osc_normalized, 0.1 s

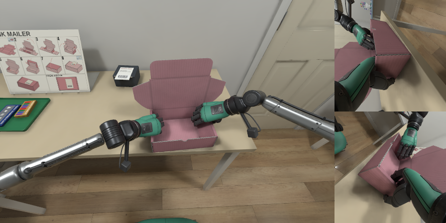R 501 -173 808, 35 3 -94, -4 100 1, 42, tips 15 22 124, 21 80 125, 4 77 125, -13 70 122, -27 76 110. L 487 49 802, 66 8 -75, -12 99 -1, 6, tips 15 -40 124, 21 -58 125, 4 -62 124, -13 -64 121, -28 -61 109. Base. Head -2 41. Camera 139 -3 1290, 67 -2 -74, -3 -100 0

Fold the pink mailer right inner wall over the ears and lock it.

[0.002, -0.013, -0.013, 0.001, -0.020, 0.003, 0.19, 0.000, 0.000, 0.000, 0.000, 0.000, 0.000, 0.000, 0.000, 0.000, 0.000, 0.000, 0.000, 0.000, -0.009, 0.000, 0.000, 0.000, 0.000, 0.000, 0.000, 0.000, 1.00, 0.000, 0.000, 0.000, 0.000, 0.000, 0.000, 0.000, 0.000, 0.000, 0.000, 0.000, 0.000, 0.000, 0.000, 0.000, 0.000, 0.000, 0.000, 0.000, 0.000]
